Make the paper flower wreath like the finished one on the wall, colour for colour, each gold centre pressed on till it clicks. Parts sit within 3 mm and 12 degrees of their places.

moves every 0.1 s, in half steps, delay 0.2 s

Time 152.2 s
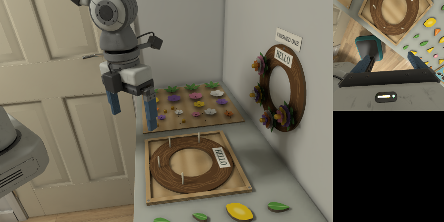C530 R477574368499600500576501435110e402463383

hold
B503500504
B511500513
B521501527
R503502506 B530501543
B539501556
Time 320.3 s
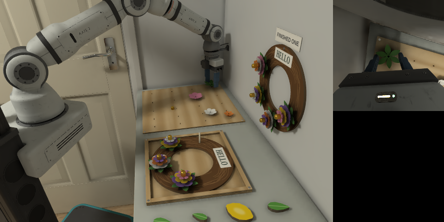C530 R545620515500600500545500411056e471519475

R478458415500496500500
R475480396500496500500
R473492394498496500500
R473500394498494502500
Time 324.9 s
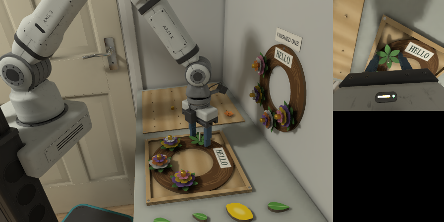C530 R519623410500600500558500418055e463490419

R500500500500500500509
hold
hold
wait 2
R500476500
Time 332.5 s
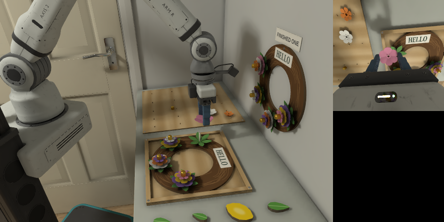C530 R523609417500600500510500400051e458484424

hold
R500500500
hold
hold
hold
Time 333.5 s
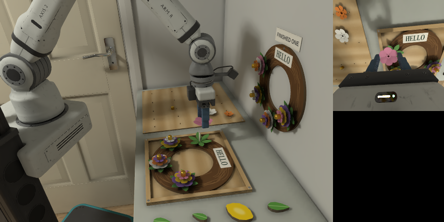C530 R521609413500600500510500400051e457483421

R493512489
R499516496
R500524500
R500534500
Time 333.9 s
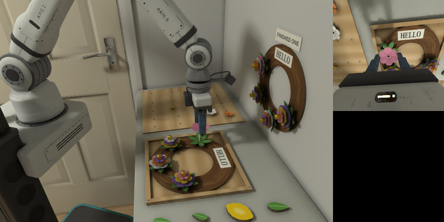C530 R519612410500600500510500400051e458484420

R500540500
R500534500
R500522500
hold
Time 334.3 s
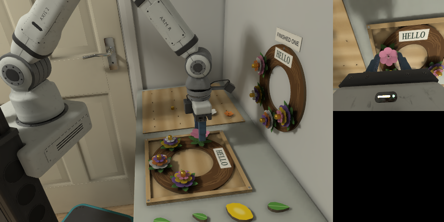C530 R519619410500600500510500400051e461488419

R500504500
hold
hold
R500498500500500500510
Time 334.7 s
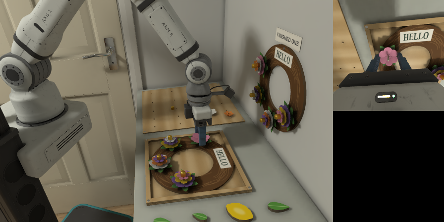C530 R519621410500600500510500400051e462489419

hold
hold
hold
hold
hold
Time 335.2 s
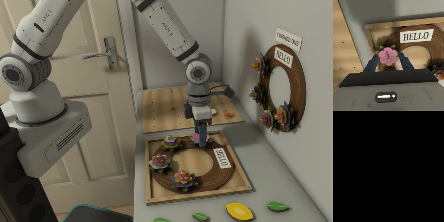C530 R519621410500600500510500400061e462489419

R500476500
R501454506
R511450538
R523462571500502500489
R532480595500516500500
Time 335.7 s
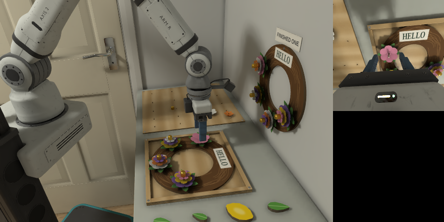C530 R520614413500600500510500400061e459485421

R535492603500530500500
R535500607500538500500
R535504607500538500500
R533516603502538500500
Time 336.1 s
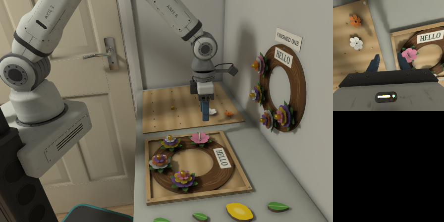C530 R527611434500600499491499400050e461487433

R531526593502536500500
R522532567502526500500
R513528540500518498500
R506522519500512498500
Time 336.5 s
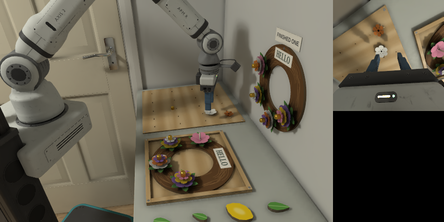C530 R533616453499600499467499405050e466493443

R503516508
R502510502502502500500
R502502500
hold
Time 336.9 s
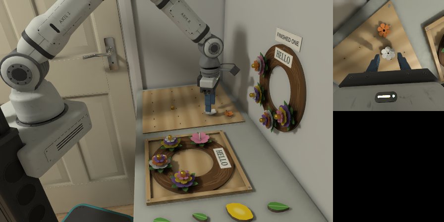C530 R534620455500600500462500408050e468496444

hold
hold
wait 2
R500512500
R498522500
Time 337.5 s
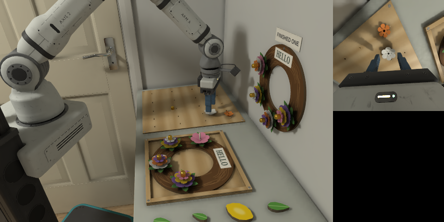C530 R534619455500600500462500408050e468496444

R500522500
R500514500500498500497
R500510500500498500496
R500508500500500500500
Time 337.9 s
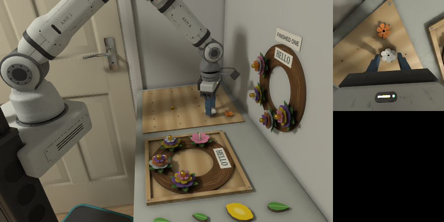C530 R534623455500600500462500407050e470498445

hold
R500500500500500500497
hold
R500500500500500500497
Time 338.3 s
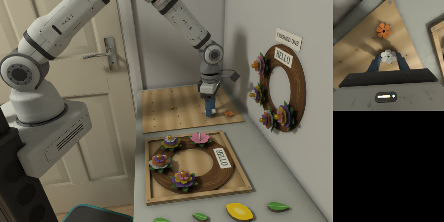C530 R534625455500600500462500407043e470499445

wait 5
R500500500500500500497
R500500500500500500496
R500500500500500500509
R500500500500500500497
R500500500500500500496
R500500500500500500509
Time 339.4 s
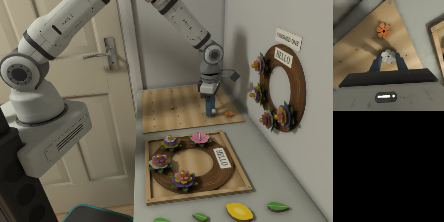C530 R534625455500600500462500407039e470499445

R500500500500500500509
R500500500500500500509
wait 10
R500484498
R498468498
R496444487
R492432471500502500500
R487440440500504500500
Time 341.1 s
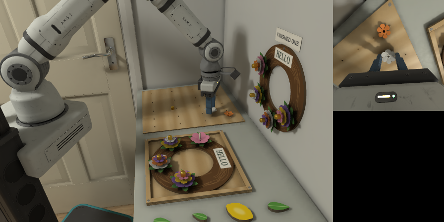C530 R534620455500600500462500407039e468495444

R479462411
R477484392500502500500
R476494388498502500500
R476500390498504502500
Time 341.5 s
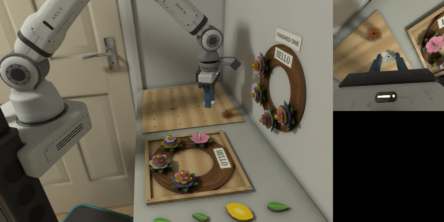C530 R531609441500600500461500408039e462487434

R476500398
R482500421
R486500448
R494500469
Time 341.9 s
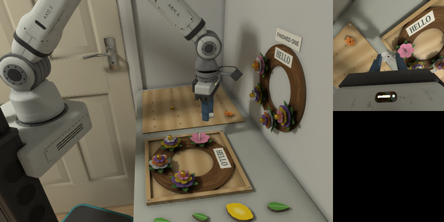C530 R526609418500600500459500409039e459485424

R497500479
R499500490500502500500
hold
hold
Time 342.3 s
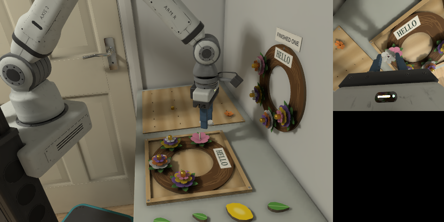C530 R524609412500600500459500409039e459485421

hold
hold
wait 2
R483504492
R468508486
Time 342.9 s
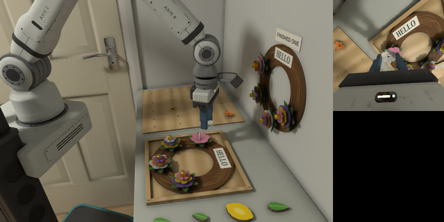C530 R524609412500600500458500409039e459485421

R469510486
R483512492
R494518497
R498520500
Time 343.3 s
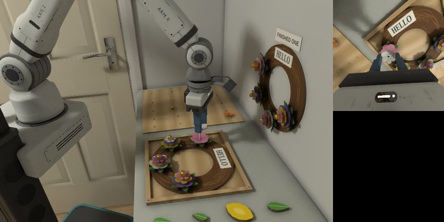C530 R519611410500600500458500409039e457484420

R500526500
R500530502
R500528500
R500518500
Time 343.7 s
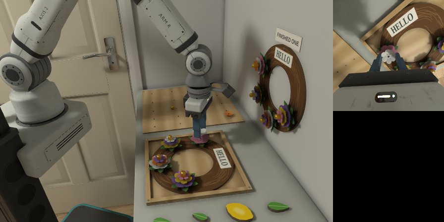C530 R519617410500600500458500409039e460487419

R500508500
hold
hold
hold
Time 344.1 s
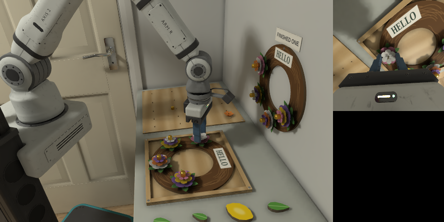C530 R519619410500600500458500409039e461488419

R500500500500500500510
R500500500500500500509
hold
hold
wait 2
